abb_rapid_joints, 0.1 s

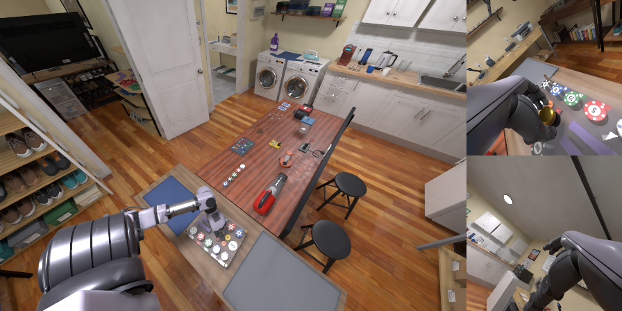R joints -52 32 129 -120 -32 141, 318 -250 429, 88 0 -47, 47 0 88, 96, tips 15 -12 123, 26 105 124, 5 106 125, -16 106 122, -40 102 103. L joints -21 34 103 69 -77 -89, 253 340 120, -1 1 -100, -2 100 1, 43, tips 15 -18 125, 23 -76 125, 5 -76 126, -11 -40 64, -27 -38 58. Torso joints 787. Base. Head 59 48. Camera 200 68 998, 34 57 -74, 86 -51 0
T_ROB_R: MoveAbsJ [-51.9,31.8,129.0,-120.2,-32.1,141.4], vmax, fine, tool0;
T_ROB_R: g_MoveTo 96.0;
T_ROB_R: Set_thumb [15.0,-12.1,123.1];
T_ROB_R: Set_index [25.9,105.4,124.4];
T_ROB_R: Set_middle [5.0,106.4,125.3];
T_ROB_R: Set_ring [-16.1,106.2,121.7];
T_ROB_R: Set_little [-39.7,102.0,103.2];
T_ROB_L: MoveAbsJ [-20.6,33.9,102.7,69.3,-77.4,-88.9], vmax, fine, tool0;
T_ROB_L: g_MoveTo 43.1;
T_ROB_L: Set_thumb [14.7,-17.6,124.6];
T_ROB_L: Set_index [23.1,-75.6,125.5];
T_ROB_L: Set_middle [5.0,-75.7,125.5];
T_ROB_L: Set_ring [-11.3,-40.1,64.4];
T_ROB_L: Set_little [-27.1,-37.6,58.1];
Set_torso [786.8];
Set_base [0.0,0.0,0.0];
Set_head [59.2,48.2];

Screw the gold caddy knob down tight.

T_ROB_R: MoveAbsJ [-51.9,31.7,129.0,-120.2,-32.1,141.3], vmax, fine, tool0;
T_ROB_R: Set_thumb [15.0,-12.0,123.1];
T_ROB_R: Set_ring [-16.1,106.2,121.8];
T_ROB_L: MoveAbsJ [-30.1,36.2,108.2,66.9,-55.3,-66.4], vmax, fine, tool0;
T_ROB_L: g_MoveTo 43.0;
T_ROB_L: Set_thumb [14.7,-17.8,124.6];
T_ROB_L: Set_index [23.4,-75.7,125.5];
T_ROB_L: Set_middle [5.0,-75.1,125.5];
T_ROB_L: Set_ring [-11.6,-40.3,64.7];
T_ROB_L: Set_little [-27.4,-37.8,58.4];
Set_base [0.0,-0.2,0.0];
Set_head [59.1,48.2];
